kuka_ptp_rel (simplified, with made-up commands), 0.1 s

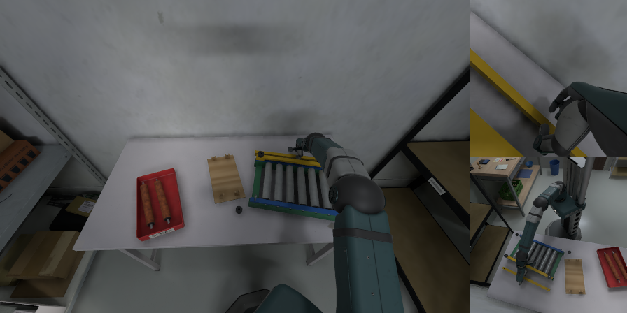R joints -38 65 55 23 -1, 650 483 32, 1 -1 -100, 77 63 0, 15, tips 17 25 106, 17 68 108, 6 43 74. Torso joints 543. Base. Head 48 49. Camera -8 231 742, 44 49 -75, 74 -67 0

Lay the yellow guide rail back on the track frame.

PTP_REL {A1 -0.01, A2 0.38, A3 -0.07, A4 -0.32, A5 0.01}
GRIP(15.1)
